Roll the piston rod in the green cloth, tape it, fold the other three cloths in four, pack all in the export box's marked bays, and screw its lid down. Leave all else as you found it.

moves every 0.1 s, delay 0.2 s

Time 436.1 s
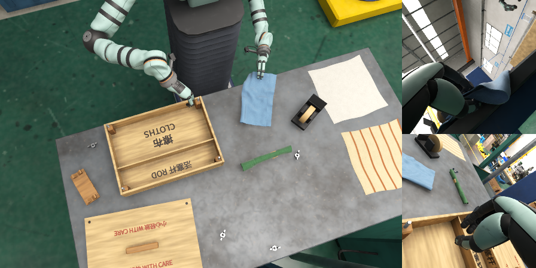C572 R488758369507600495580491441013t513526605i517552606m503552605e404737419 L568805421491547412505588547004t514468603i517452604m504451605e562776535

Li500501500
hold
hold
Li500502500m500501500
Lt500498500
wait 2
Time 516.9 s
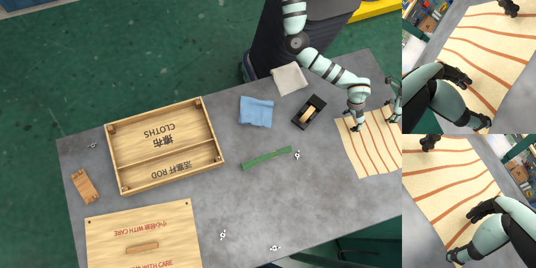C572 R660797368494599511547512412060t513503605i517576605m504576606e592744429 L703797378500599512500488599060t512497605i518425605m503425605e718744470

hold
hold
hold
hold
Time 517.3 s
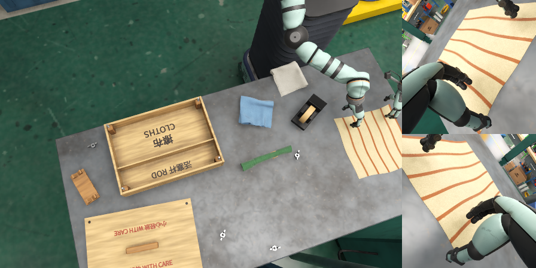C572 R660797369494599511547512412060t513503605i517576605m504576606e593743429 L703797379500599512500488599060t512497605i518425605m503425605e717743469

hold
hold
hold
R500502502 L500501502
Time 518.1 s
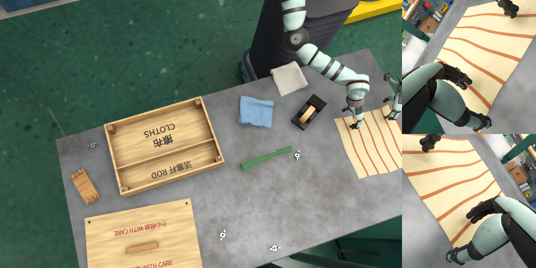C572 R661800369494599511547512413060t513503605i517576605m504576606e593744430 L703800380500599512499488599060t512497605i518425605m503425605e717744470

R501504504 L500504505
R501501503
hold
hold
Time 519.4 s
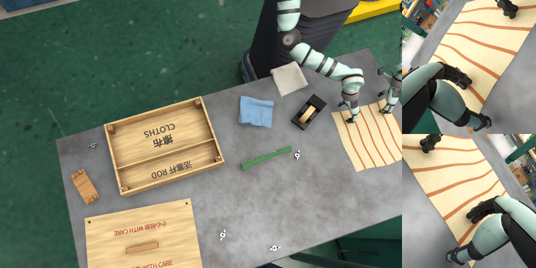C572 R658802379495599510549511413061t513503605i517576605m503576605e584751434 L700802391500599511497489599060t512497605i518424605m503424605e722754481

R493500521501499500500m501499500 L493500522
R492500522501499500500 L492500522500499500500
R492500521 L492499522
R492500521m500499500 L493499522501499501500
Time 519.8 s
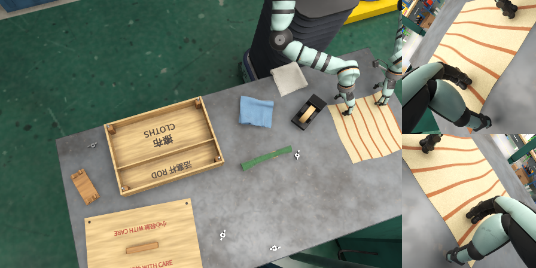C572 R655802389494599510550511414060t513503605i518576605m503576605e578755437 L696802401500599511496489599060t512497605i518424605m503424605e724759488

R493500521501499500500 L493499522m500501501
R493500521e488503505 L492500522
R493500521501499501500 L492500522501499500500
R492500521 L493500522
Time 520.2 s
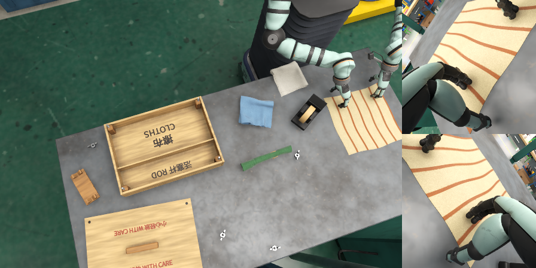C572 R652802397494599510551511415060t513503605i518576605m503575605e572757441 L693802409499599511495489599060t512497605i518424605m503424605e725763495

R492500521501499500500 L493500522e503506514
R493500521i499499500 L492500522500499500500e503506514
R493500521500499501500m500500501 L492500522m501501500
R493500520500499501500 L493500521501499500500
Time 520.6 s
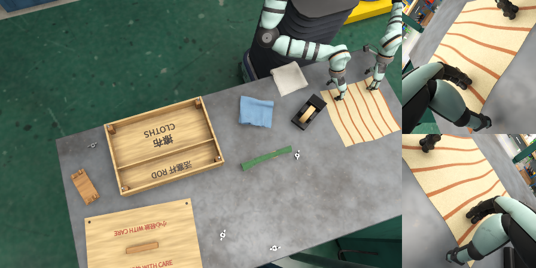C572 R649802405494599510552511415060t513503605i518576605m503575605e568760444 L690802419499599511494489599060t512497605i518424605m503424606e725767502

R494500516 L495500516
R496500510 L496500511
R498500505
Lm499500500
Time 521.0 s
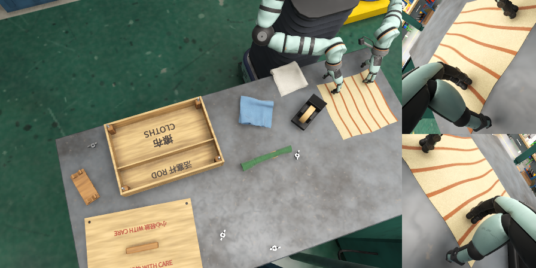C572 R646802413494599509553511416060t513503605i517575605m503576605e564761447 L687802426499599511492489599060t512497605i518424605m504425606e725769507

Lm499500499
Rm500499500
hold
B499500500
Lm500499501 B491500500
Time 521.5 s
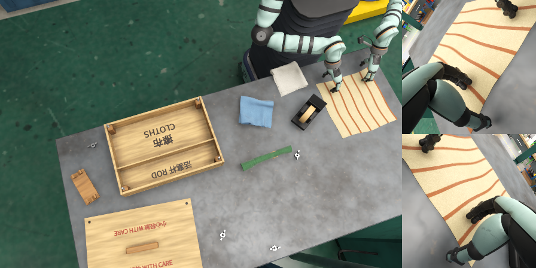C572 R646802413494599509553511416060t513503605i517575605m503576605e564762447 L687802427499599512492488599060t512497605i518424605m503425605e725769507

B476500500
Ri501500500 B462500500
Li500502500 B456500500
Lm500501501 B461500500
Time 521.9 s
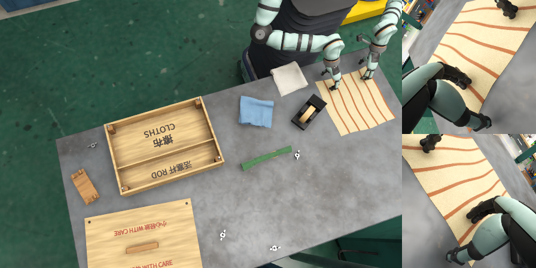C572 R642802424494599509553511416060t513503605i517576605m503576605e561762456 L683802437499599511492489599061t512497605i518424605m503423605e722769516

B474500500
Lm500501500 B490500500
hold
R503503492
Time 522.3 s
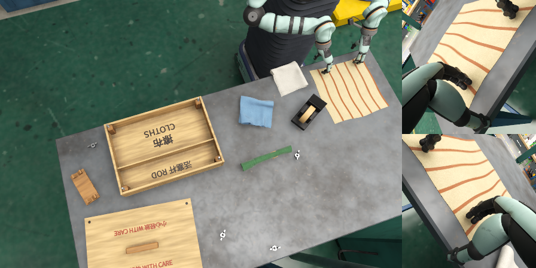C572 R638802436494599509553511416060t513503605i518576605m503575605e558762468 L680801449500599511492489599060t512497605i518425605m503424606e718769527

Rm500502500 Lm500499500
Li500498500m500497500
Ri499502500m500504500 Lm500496500
hold
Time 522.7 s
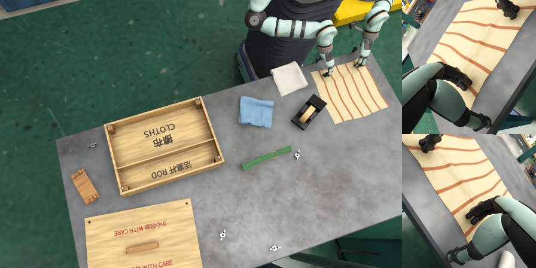C572 R640802433494599510553512416060t513503605i518575605m503575605e558762467 L681802446499599512492488599059t512497605i518425605m503425605e718769527

hold
Ri500501500
Lm500499501
R500499501500500500500m500501501 L500499501
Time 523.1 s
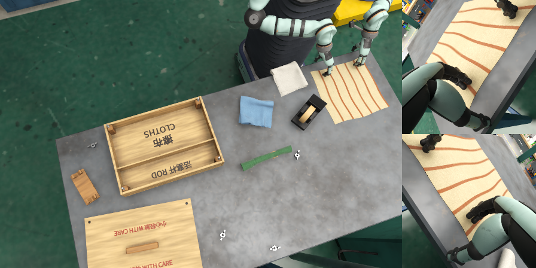C572 R639802433494599510553512416060t513503605i517576605m503576605e558761467 L680802447499599512492488599060t512497605i518424605m503424605e718769527

R499499502 L500499502499500500500
R499500504498500499500m500500501 L499500504498500500500
R498501507496500498500i500499500 L498501508496500500500
R496502512495500497500 L497502512494500500500m501501500
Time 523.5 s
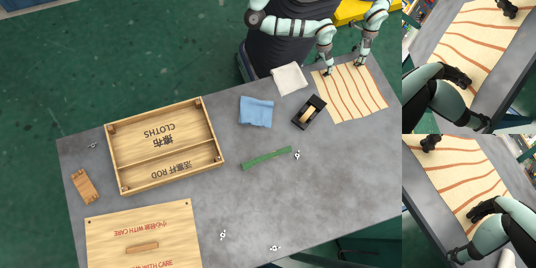C572 R639802433494599508553510416061t513503605i517576605m503577605e557762468 L680802447499599510492490599061t512497605i518424605m503423605e719769528

R494503515494500495500m500499500 L496503514492500499500
R494504515492500495500 L495504515490500499500
R494505514490500494500m500498500 L496505515489500499500m500502500
R495505514489500493500 L496505514487500499500
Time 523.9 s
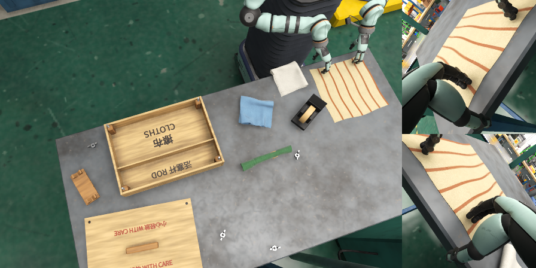C572 R638803438501600498553498415061t513503605i517576605m503577605e552764474 L679803452500600498492502600061t512497605i518424605m504423605e720771536

R495505513488500492500m500497500 L496505513485500500500m500503500
R496506513487500492500m500497500 L497505513485500500500
R496505512488500493500m500496500 L497505512486500499500m500503500
R497503510491499495500 L497504509489500499500
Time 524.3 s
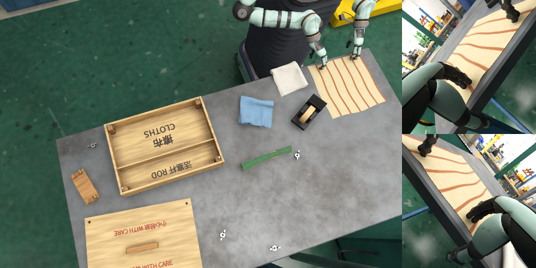C572 R636806443514597478551474418061t513503605i517576605m503577605e545767483 L677806457502597474492526596061t512497605i518424605m504423605e721772548

R498502506494499496500 L498502506494500500500
R499501503 Li500501501m500503501
L500500501499501500500
hold
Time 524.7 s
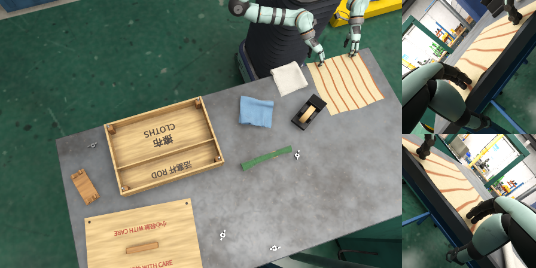C572 R635807445519594471550465421060t513503605i517576605m503576605e542768488 L676807459503594466493534594061t512497605i518424605m504424605e720773554

Li500501500m500503500
R500499501500500500500m501498500 L500500500500500500500
R499498500497500498500i501500500 L500499500497499500500i500501499
R499498500494500496500e497500505 L500498501493499500500
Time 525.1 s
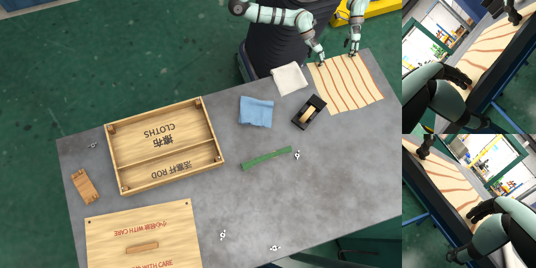C572 R635807445519594470550465421060t513503605i517576605m503575605e542768489 L677806459503594465493535593060t512497605i518424606m504425606e721773554

R500498500491501494500m500501500 L500498501489500499500m499501500e500500509
R501498501488501493500 L500499500486500499500i500499500m500498500
R501501501487500492500i499500500 L500501500485500499500
R500502500487500492500 L500502500485500499500
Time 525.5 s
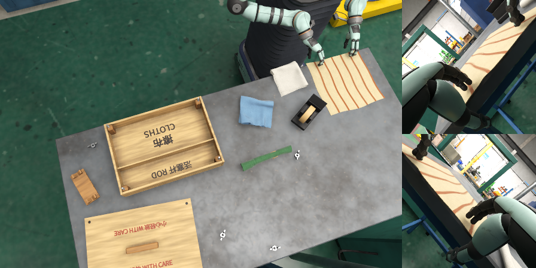C572 R636806444526587459546451426060t513503605i518576605m504575605e541769493 L677806458504587451493549587059t512497605i518425605m503426606e720773558

R500503499487500492500e501503511 L500503499485500499500
R501503499487500492500 L500503499485500499500
R501503499487500492500 L500503499485500499500
R500503499487500493500 L500504499484500499500
